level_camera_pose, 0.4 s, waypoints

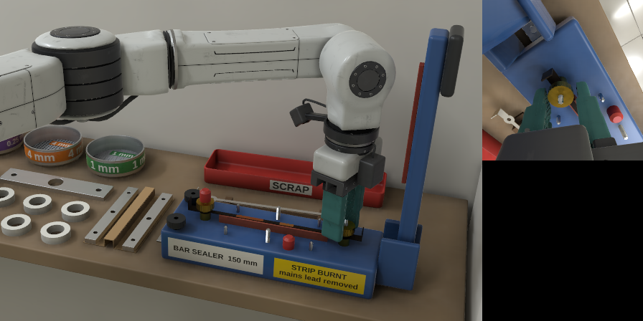R 149 539 821, 0 100 0, -63 0 -78, 30. Camera 618, 1 48 88, 100 -3 0
R537635455500600500437500422030

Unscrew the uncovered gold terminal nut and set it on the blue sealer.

R538635456500600500418500442019
